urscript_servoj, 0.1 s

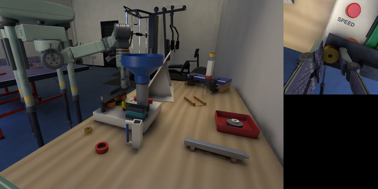R joints -82 102 78 109 75 97 110, 637 195 121, 0 0 -100, 64 -77 0, 25. Torso joints 614. Base. Camera 1183 -251 313, -65 68 -34, 73 69 0
servoj([-1.4244, 1.7750, 1.3626, 1.9076, 1.3107, 1.6972, 1.9217])
rq_move(202)
set_torso([0.614])
set_base([0.000, 0.000, 0.0000])

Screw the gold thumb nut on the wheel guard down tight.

servoj([-1.4167, 1.7388, 1.3379, 1.9071, 1.3320, 1.7329, 2.3017])
rq_move(220)
set_base([0.000, 0.000, 0.0001])
